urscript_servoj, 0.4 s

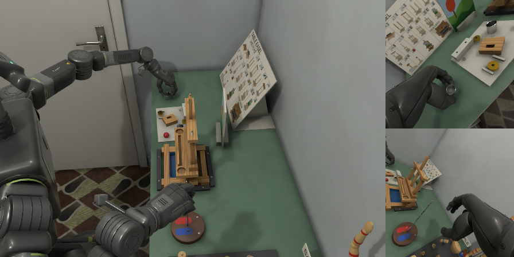R joints 147 104 -114 136 -90 57 -167, 372 -312 311, 38 18 -91, 82 38 42, 46, tips 15 16 124, 24 77 125, 6 77 125, -10 40 66, -21 39 59. L joints 80 47 -93 35 129 -55 -62, 611 457 28, -2 -2 -100, -82 57 0, 23, tips 15 -27 124, 24 -65 125, 7 -64 125, -10 -43 56, -22 -41 51. Torso joints 275. Base. Camera 228 -727 1021, 28 65 -71, 91 -40 0
servoj([2.5621, 1.8223, -1.9939, 2.3660, -1.5733, 1.0001, -2.9212]) # right
rq_move(132) # right
set_thumb([0.015, 0.016, 0.124]) # right
set_index([0.024, 0.077, 0.125]) # right
set_middle([0.006, 0.077, 0.125]) # right
set_ring([-0.010, 0.040, 0.066]) # right
set_little([-0.021, 0.039, 0.059]) # right
servoj([1.3935, 0.8277, -1.6226, 0.6189, 2.2558, -0.9531, -1.0796]) # left
rq_move(195) # left
set_thumb([0.015, -0.027, 0.124]) # left
set_index([0.024, -0.065, 0.125]) # left
set_middle([0.007, -0.064, 0.125]) # left
set_ring([-0.010, -0.043, 0.056]) # left
set_little([-0.022, -0.041, 0.051]) # left
set_torso([0.275])
set_base([0.000, 0.000, 0.0000])

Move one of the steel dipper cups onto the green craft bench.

rq_move(134) # right
servoj([1.3934, 0.8253, -1.6219, 0.6142, 2.2562, -0.9545, -1.0809]) # left
rq_move(181) # left
set_thumb([0.016, -0.024, 0.124]) # left
set_index([0.024, -0.068, 0.125]) # left
set_middle([0.007, -0.066, 0.125]) # left
set_ring([-0.010, -0.044, 0.055]) # left
set_little([-0.021, -0.041, 0.051]) # left
set_base([0.000, 0.000, 0.0001])
